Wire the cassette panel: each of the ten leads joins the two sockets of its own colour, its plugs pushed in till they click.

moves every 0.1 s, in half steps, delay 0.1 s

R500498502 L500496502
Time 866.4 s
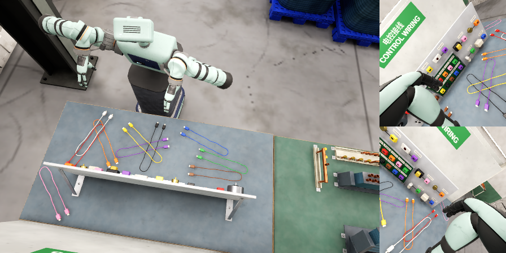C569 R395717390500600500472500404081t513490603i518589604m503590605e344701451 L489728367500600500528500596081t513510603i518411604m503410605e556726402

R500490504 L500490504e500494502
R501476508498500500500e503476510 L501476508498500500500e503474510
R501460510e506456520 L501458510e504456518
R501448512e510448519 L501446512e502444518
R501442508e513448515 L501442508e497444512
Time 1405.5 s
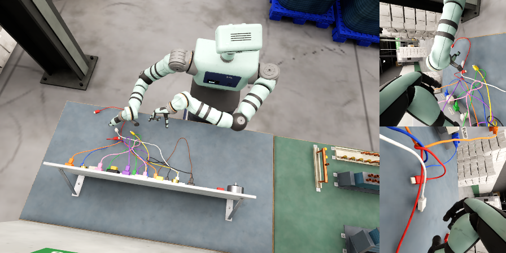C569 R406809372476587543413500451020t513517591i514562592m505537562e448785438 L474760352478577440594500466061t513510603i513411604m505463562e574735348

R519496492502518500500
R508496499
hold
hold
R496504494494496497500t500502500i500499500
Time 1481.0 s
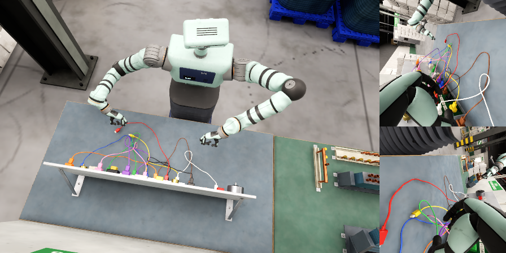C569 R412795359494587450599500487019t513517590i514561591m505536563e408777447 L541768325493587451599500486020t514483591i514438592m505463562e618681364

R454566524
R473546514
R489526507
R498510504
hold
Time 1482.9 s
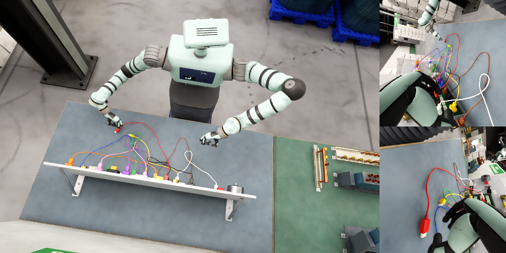C569 R403812363484587453594498465014t514521590i514558591m505537562e419788451 L541768325493587451599500486020t514483591i514438592m505463562e617680364

R507514493496546496500i499504502m500500501
R508514495496546496500e562536501
R508514495496546496500t500497501e568536496
R508514495498544498500e566530492
R506518496498532498500
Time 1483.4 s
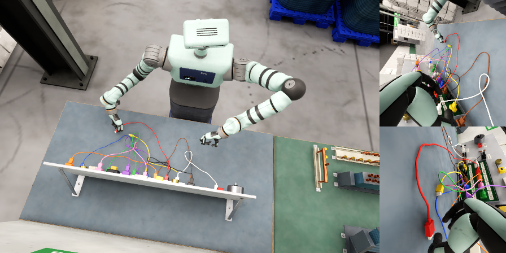C569 R404817361469586460569492428014t514520590i514558592m505536562e436798453 L541768325493587451599500486020t514483591i514438592m505463562e617680364

R504524498498520500500
R502520500
R502512502500502500500
R500506502
Rt500503500i500497500
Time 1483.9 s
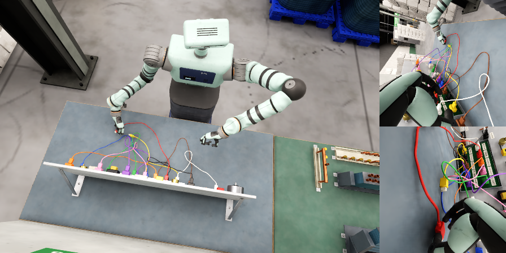C569 R405822360463586466555491417014t514520590i514558592m505537562e445801452 L541768325493587451599500486020t514483591i514438592m505463562e617680364

Rt500505500i500495500
hold
Ri501495500
Ri501495500
Rt500497500i500499500
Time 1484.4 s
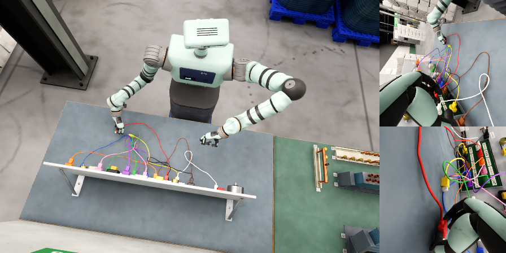C569 R405823360463586466555491417008t514525590i515554592m505537562e445801452 L541768325493587451599500486020t514483591i514438592m505463562e617680364

Rt501506497i501492496m500500499
Rt502515492i503486490m500500497
Rt503521489i504482487
Rm500500497
Rt503522488i505480487m500500497
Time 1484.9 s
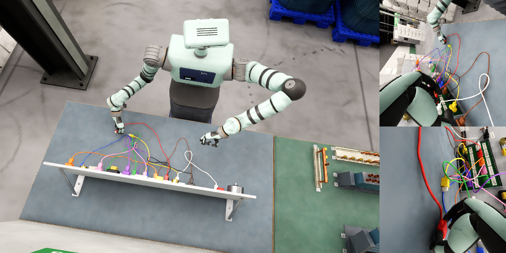C569 R405823360463586466555491417006t515525590i515551591m505537560e445801452 L541768325493587451599500486020t514483591i514438592m505463562e617680364

hold
Rt502522487m500500497
hold
hold
Ri505479485m500500498
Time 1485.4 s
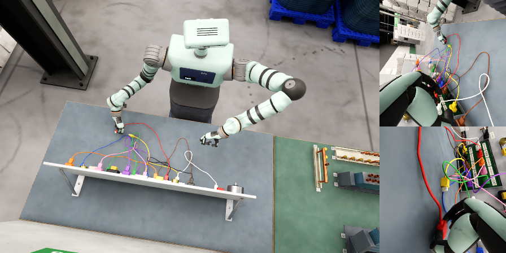C569 R405822360463586466555491417006t515526591i515552592m505537555e445801452 L541768325493587451599500486020t514483591i514438592m505463562e617680364

L502496502t500502500i500498500
R500490502 L508496501494500501500t498508500i499492499
R500480502m500501499 L516494501488498501500t499513506i499487506
R500460502500494500500 L530492499478496504500t499514510i499484512
R498438504500488502500e456484502 L542490498468494505500t500515512i500484512e568542524
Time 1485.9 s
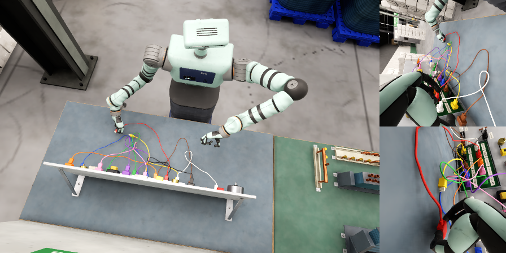C569 R404820360463586465556491417006t515526591i515552592m505537553e444801452 L543767325493583445599500487034t513492595i513428596m505463562e621682365

R495416506502478504500e430470502 L552488500462494503500t501515507i500487506e573550534
R491400509504468504500e400450505 L554486499460494503500t501511502i501493500e574558540
R487390509504458504500e384430502 L550488498462492503500t500506499e564554541
R483386510504452504500e385416496 L544490496466494503500e545542536
R485390509504454506500e399410491 L532494497474496502500e518508521
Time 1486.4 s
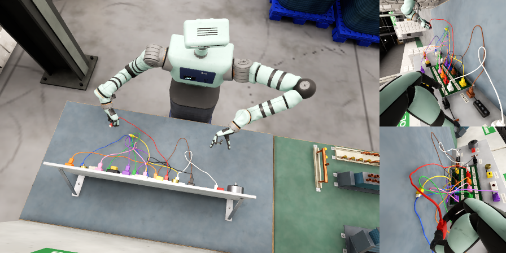C569 R402794362471586459577496437006t515526591i515552592m505538553e422790453 L557764323495559419600500493059t513510603i513414605m505463562e640696375

R487400507503460506500e421416489 L520494498484496501500e492478505
R491428507502470504500e447438488 L510494499492498501500e490478499
R494454504502482502500 L504496502
R498476502500492500500
hold
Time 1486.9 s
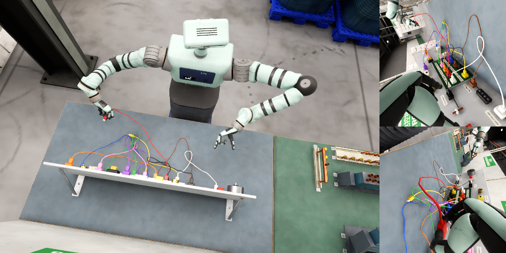C569 R400775363480587454592501461006t515526591i515552592m505538553e403770451 L561763322496550413600500495059t513511603i513414605m505463562e641695378

hold
hold
hold
L500498502
R500498502 L498498502
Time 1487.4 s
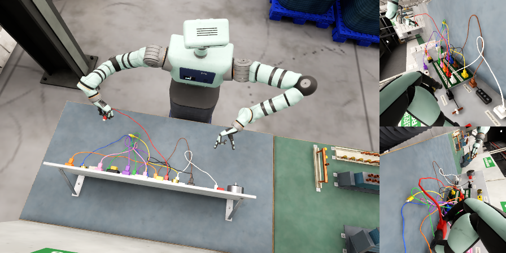C569 R400775363480586454592500461006t515526591i515552592m505538553e403770451 L561763322496550414600500495059t513511603i513414605m505463562e641695378

hold
hold
hold
hold
hold
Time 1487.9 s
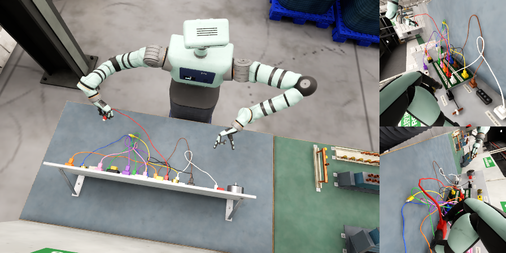C569 R400775363480586454592500461006t515526591i515552592m505538553e403770451 L561763322496550414600500495059t513511603i513414605m505463562e641695378

B500504500
B500515500
B500530500
B499543500
B499551501
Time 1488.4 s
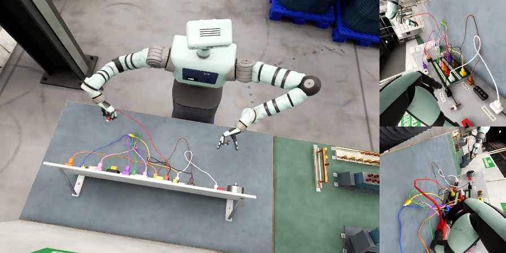C569 R407776362481587454592499461006t515526591i515552592m505538553e409770450 L568762321496550413600499495059t513511603i513414605m505463562e648695377

B499554501
B500552500
B500543500
B499530500
R488504505 B499515500
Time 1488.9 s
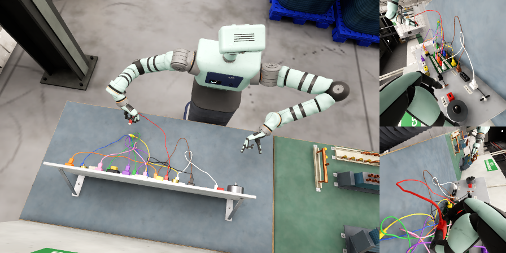C569 R437774358480586454592501462006t515526591i515552592m505538553e437770446 L598763318496550414600501495060t513511603i513414605m505463562e675695373

hold
hold
hold
hold
hold
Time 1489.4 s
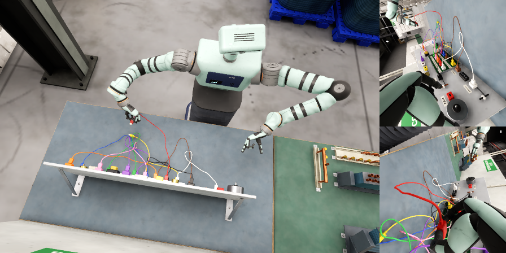C569 R437775359481587454592500461006t515526591i515552592m505538553e441770446 L597763318496550414600500495060t513511603i513413605m505463562e679695373

hold
hold
hold
hold
hold
